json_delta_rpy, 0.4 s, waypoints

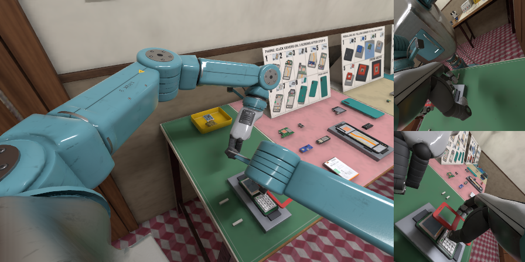R 484 119 67, 5 4 -100, 99 -15 5, 45, tips 15 16 124, 21 76 126, 4 76 126. L 495 258 86, -3 5 -100, 92 40 0, 27, tips 16 -18 107, 16 -76 108, 6 -44 74. Base. Camera 158 62 490, 51 55 -66, 73 -68 0

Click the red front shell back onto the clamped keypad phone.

{"right": {"position": {"x": -24.1, "y": 17.1, "z": -17.8}, "rotation": {"roll": -2.0, "pitch": 2.9, "yaw": -6.7}, "grip": 0.31, "thumb": {"thumb_x": 1.5, "thumb_y": 18.0, "thumb_z": -3.0}, "index": {"index_x": -0.9, "index_y": -11.0, "index_z": -1.9}, "middle": {"middle_x": 0.1, "middle_y": -5.7, "middle_z": -1.4}}, "left": {"position": {"x": 5.9, "y": 21.6, "z": 6.5}, "rotation": {"roll": -0.1, "pitch": 0.0, "yaw": 5.5}, "thumb": {"thumb_x": -0.1, "thumb_y": 0.1, "thumb_z": 0.1}, "index": {"index_x": -0.1, "index_y": -0.1, "index_z": 0.0}, "middle": {"middle_x": 0.0, "middle_y": 0.0, "middle_z": 0.1}}, "base": {"forward": -0.1, "left": 0.0, "turn_left": 0.0}}
